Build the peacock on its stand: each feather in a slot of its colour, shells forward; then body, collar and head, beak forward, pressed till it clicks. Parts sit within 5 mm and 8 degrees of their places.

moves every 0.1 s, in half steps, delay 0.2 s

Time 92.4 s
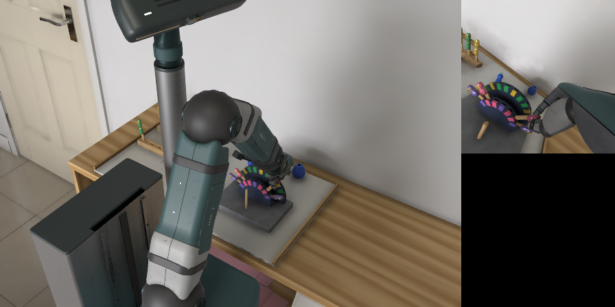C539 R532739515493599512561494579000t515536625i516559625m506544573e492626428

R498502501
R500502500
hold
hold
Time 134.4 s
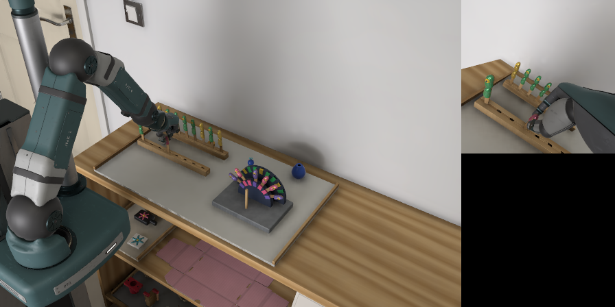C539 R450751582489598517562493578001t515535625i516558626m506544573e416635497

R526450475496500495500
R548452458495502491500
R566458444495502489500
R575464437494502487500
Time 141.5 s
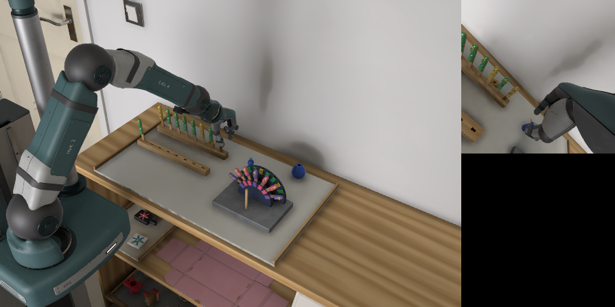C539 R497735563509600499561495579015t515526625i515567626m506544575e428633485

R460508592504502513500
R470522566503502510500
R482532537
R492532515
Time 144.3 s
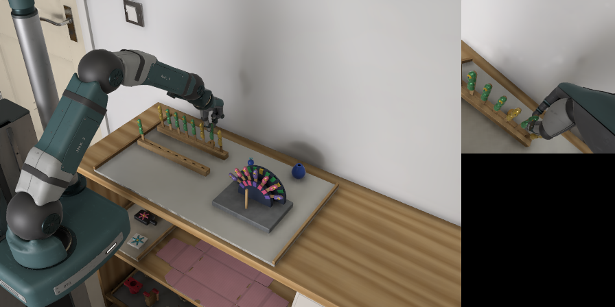C539 R486741587497600502561500579002t515534624i516557626m506544573e429643499

hold
hold
hold
R499486498
R499472498
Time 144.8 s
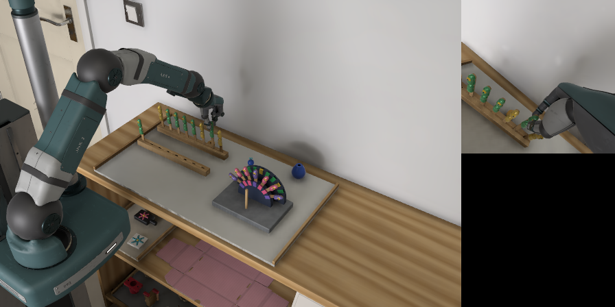C539 R486739587497600502561500579001t515535625i516558626m506544573e429642499

R496452493
R490440487
R480426475501502502500
R468420464
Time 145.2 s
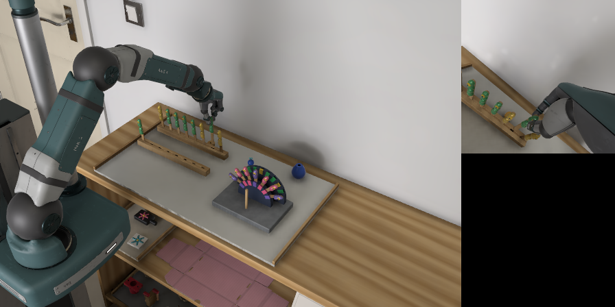C539 R486732586497600502561500579001t515535625i516558626m506544573e428640497

R460418458501502502500
R455420462503502503500
R440432477504502505500
R424448492504502507500
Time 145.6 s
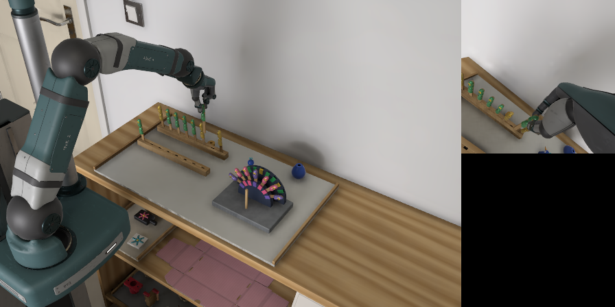C539 R479716579496600503562500578001t515535625i516558626m506544573e421631487

R411470511505500511500
R409488524505500511500
R423498528505500511500
R442500522504500507500
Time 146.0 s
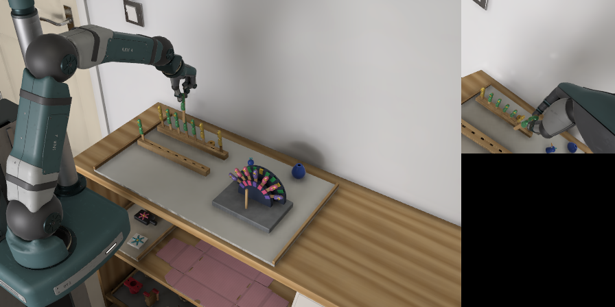C539 R463707579491599507563500578001t515535625i516558626m506544573e412624479

R466500513
R485500505501500502500
hold
hold
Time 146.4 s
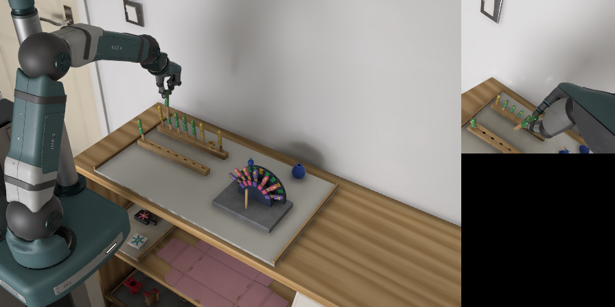C539 R453707582487599510563501578001t515535625i516558626m506544573e409623479

R498500501
B505500500
B514500500
B526500500
B537500500
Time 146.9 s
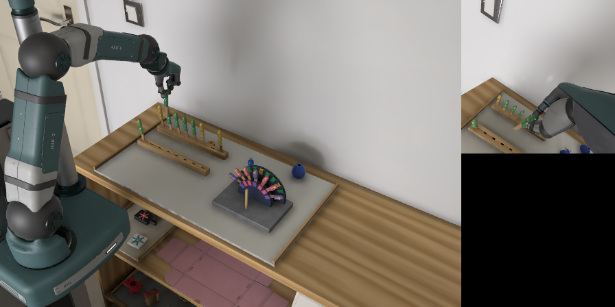C539 R453707583486599510563501578001t515535625i516558626m506544573e409623479

B546500500
B554500500
B560500501
B566500501
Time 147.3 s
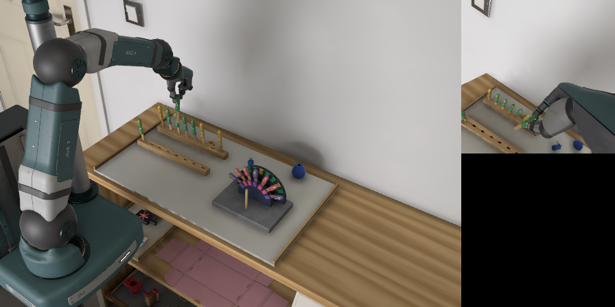C539 R464707574486599510563501578001t515535625i516558626m506544573e420623470

B570500501
B572500501
B572500501
B570500501
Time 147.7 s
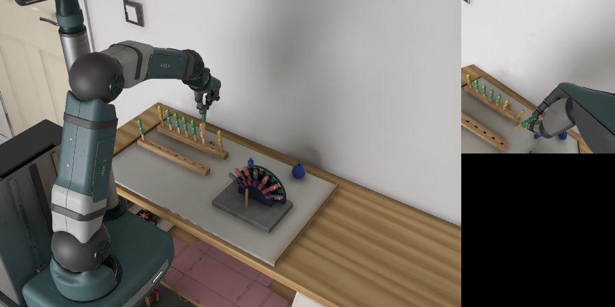C539 R486707559486599510563501578001t515535625i516558626m506544573e442623455

B566500500
B562500500
B555500500
B548500501
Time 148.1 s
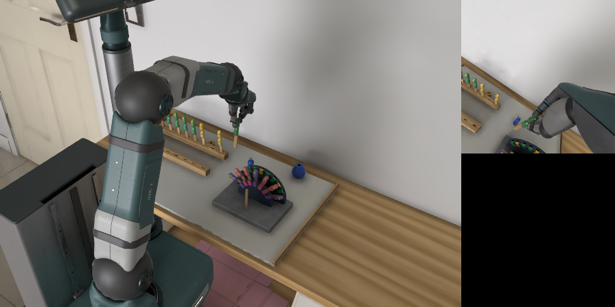C539 R509707542486599510562501578001t515535625i516558626m506544573e465623438

B538500501
B528500500
B517500500
B508500500
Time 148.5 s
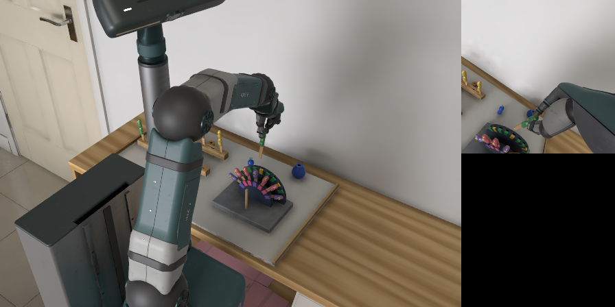C539 R525707530486599510562501578001t515535625i516558626m506544573e481623426

hold
hold
hold
hold
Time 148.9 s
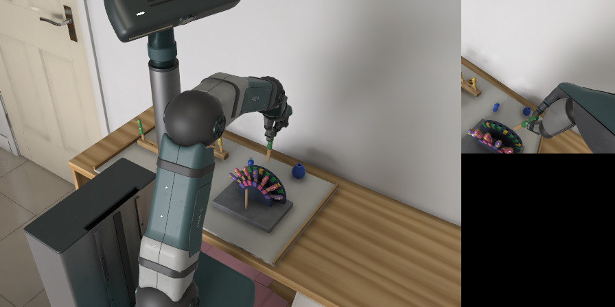C539 R529707528486599510562501578001t515535625i516558626m506544573e485623424

R506514494
R512528490497500499500
R512534492
R506530498498500501500
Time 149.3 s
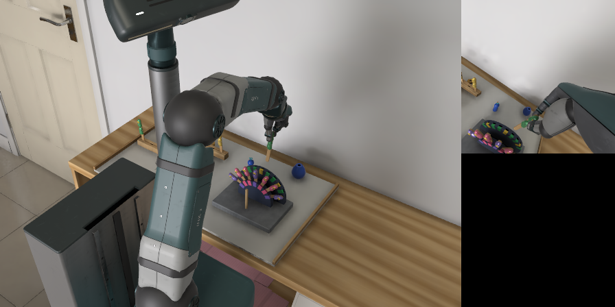C539 R529708527486599510562501578001t515535625i516558626m506544573e485623424

R500524500
R498516501
hold
hold
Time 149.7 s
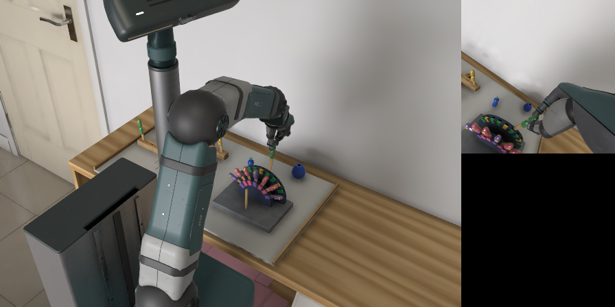C539 R531714527486599508562502578001t515535625i516558626m506544573e487625426

R500500500
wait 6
R500502500
R500504500
R501506502
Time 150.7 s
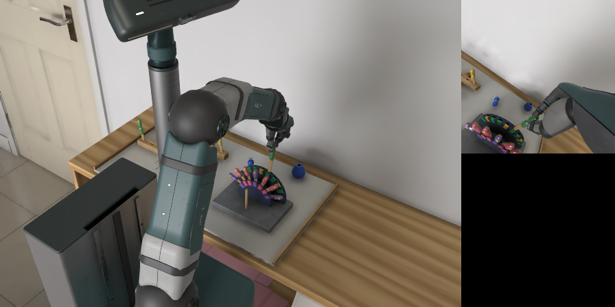C539 R531715527486599508562502578001t515535625i516558626m506544573e487625426

R501506502
R499506503
R499504503
hold
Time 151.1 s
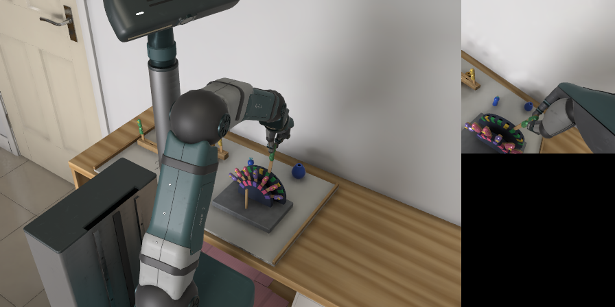C539 R531716527486599508562502578001t515535625i516558626m506544573e487625427

R500500500
hold
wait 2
R503504497500502500500
R508506493
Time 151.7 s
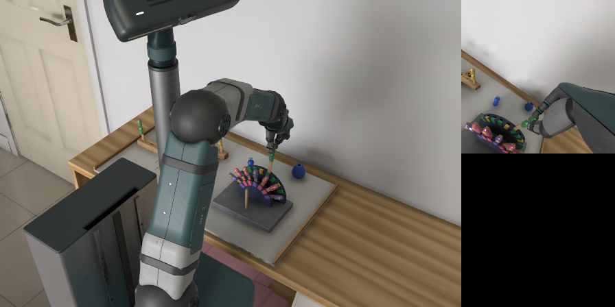C539 R530717527486599508562502578001t515535625i516558626m506544573e487625427

R510508491500502500500
R510510491500502500500
R506516494
R502520499
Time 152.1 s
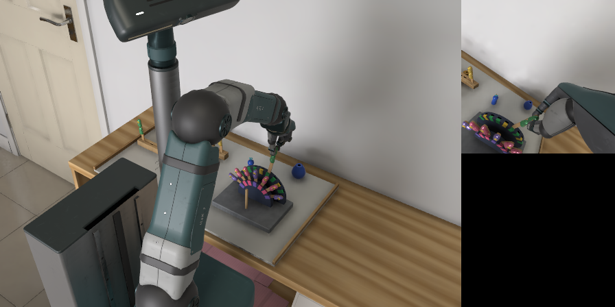C539 R532718526486599508563502577001t515535625i516558626m506544573e488625427

R500518500
R498514501
R499508498t500501500i500499500
Rt500499500i500501500
